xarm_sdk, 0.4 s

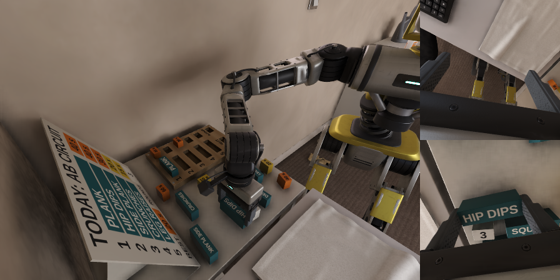R 496 -297 51, 0 0 -100, -26 -97 0, 83. L 472 133 308, 0 0 -100, 0 -100 0, 110. Base. Camera 801 -174 521, -67 -44 -60, -55 84 0
right.set_servo_cartesian([496.5, -297.4, 50.5, 179.9, 0.1, -14.8])
right.set_gripper_position(641)
left.set_servo_cartesian([471.8, 133.0, 307.5, -180.0, 0.0, 0.0])
left.set_gripper_position(850)
base.move(0.0, 0.0, 0.0)

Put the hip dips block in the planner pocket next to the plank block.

right.set_servo_cartesian([466.8, -387.7, 93.7, 180.0, -0.2, -15.8])
right.set_gripper_position(564)
left.set_servo_cartesian([471.7, 132.9, 307.7, -180.0, -0.1, 0.0])
base.move(-0.1, 0.0, 0.0)
